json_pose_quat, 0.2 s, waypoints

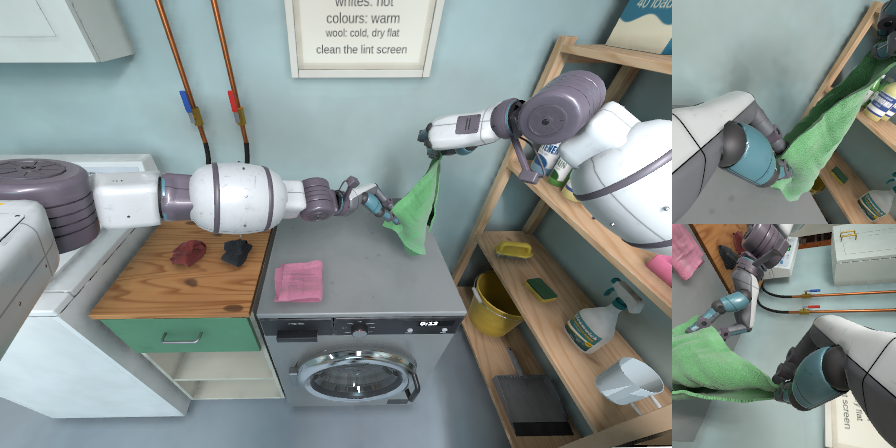R 752 -246 1249, 77 -13 -63, 22 97 6, 0, tips 20 49 154, 32 66 156, 6 68 153. L 737 -166 1059, -17 -81 -57, -98 21 -1, 0, tips 20 -49 154, 31 -64 155, 5 -63 154. Base. Head 0 40. Camera 160 0 1517, 76 0 -64, 0 -100 0
{"right": {"position": [0.752, -0.246, 1.249], "rotation": [0.431, 0.113, 0.895, -0.020], "gripper": 0.000, "thumb": [0.020, 0.049, 0.154], "index": [0.032, 0.066, 0.156], "middle": [0.006, 0.068, 0.153]}, "left": {"position": [0.737, -0.166, 1.059], "rotation": [0.360, 0.556, -0.688, 0.296], "gripper": 0.000, "thumb": [0.020, -0.049, 0.154], "index": [0.031, -0.064, 0.155], "middle": [0.005, -0.063, 0.154]}, "base": [0.000, 0.000, 0.000], "head": [0.000, 0.700]}

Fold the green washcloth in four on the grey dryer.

{"right": {"position": [0.755, -0.258, 1.248], "rotation": [0.397, 0.151, 0.905, -0.033], "thumb": [0.022, 0.064, 0.149], "index": [0.030, 0.051, 0.150], "middle": [0.006, 0.067, 0.152]}, "left": {"position": [0.741, -0.163, 1.068], "rotation": [0.337, 0.567, -0.700, 0.274], "thumb": [0.025, -0.079, 0.141], "index": [0.028, -0.042, 0.146], "middle": [0.007, -0.054, 0.149]}}
